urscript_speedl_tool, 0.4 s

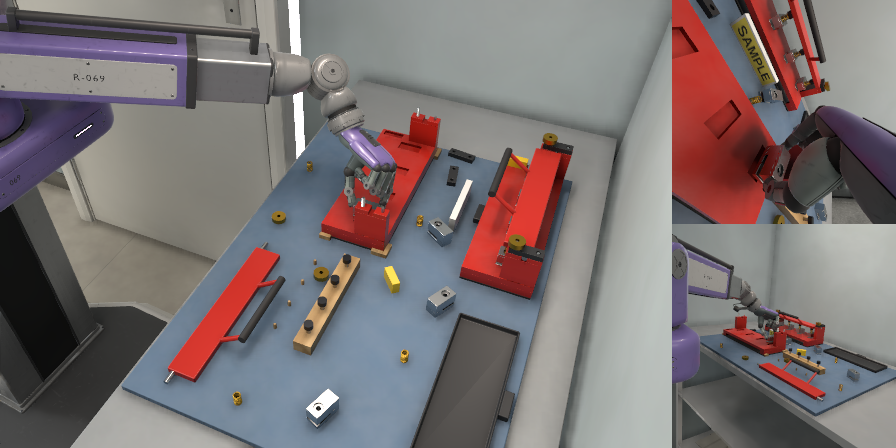R 57 740 820, -18 88 -45, 91 -2 -41, 17, tips 16 20 122, 16 73 123, 7 32 70, -8 29 64, -17 31 56. Base. Camera 820, 0 69 72, 100 0 0

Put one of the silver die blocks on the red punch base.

speedl(in_tool([0.011, 0.004, 0.005, -0.05, -0.16, 0.06]), a=5)
rq_move(249)
set_thumb([0.000, 0.000, 0.000])
set_index([0.000, 0.000, 0.000])
set_middle([0.000, 0.000, 0.000])
set_ring([0.000, 0.000, 0.000])
set_little([0.000, 0.000, 0.000])
set_base([0.000, 0.000, 0.000])
